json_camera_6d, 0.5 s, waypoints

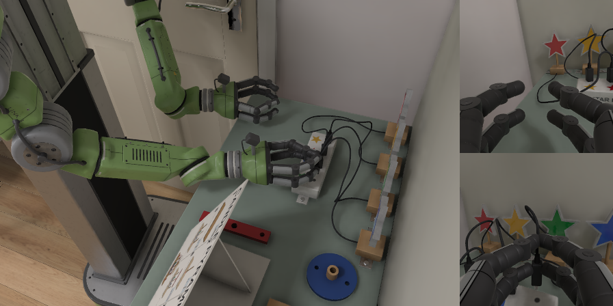R 174 16 876, 99 -5 -9, -2 75 -66, 0, tips 18 -1 147, 18 8 148, -18 12 146, -18 -11 146. L 109 -134 1049, 100 -1 -1, 0 86 -51, 25, tips 19 20 146, 18 -21 146, -18 -21 147, -18 21 147. Base. Camera 782, -7 -66 -75
{"right": {"position": [0.174, 0.016, 0.876], "rotation": [-0.099, -0.658, -0.747, -0.017, 0.751, -0.660], "gripper": 0.000, "thumb": [0.018, -0.001, 0.147], "index": [0.018, 0.008, 0.148], "middle": [-0.018, 0.012, 0.146], "ring": [-0.018, -0.011, 0.146]}, "left": {"position": [0.109, -0.134, 1.049], "rotation": [-0.016, -0.512, -0.859, -0.002, 0.859, -0.512], "gripper": 0.025, "thumb": [0.019, 0.020, 0.146], "index": [0.018, -0.021, 0.146], "middle": [-0.018, -0.021, 0.147], "ring": [-0.018, 0.021, 0.147]}, "base": [0.000, 0.000, 0.000]}

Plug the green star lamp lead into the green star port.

{"right": {"position": [0.175, 0.019, 0.882], "rotation": [-0.106, -0.676, -0.730, -0.019, 0.735, -0.678], "gripper": 0.000, "thumb": [0.018, 0.026, 0.128], "index": [0.018, -0.032, 0.119], "middle": [-0.018, -0.025, 0.122], "ring": [-0.018, 0.026, 0.123]}, "left": {"position": [0.108, -0.134, 1.049], "rotation": [-0.016, -0.512, -0.859, -0.002, 0.859, -0.512], "gripper": 0.025, "thumb": [0.019, 0.020, 0.146], "index": [0.018, -0.021, 0.146], "middle": [-0.018, -0.021, 0.147], "ring": [-0.018, 0.021, 0.147]}, "base": [0.000, 0.000, 0.000]}
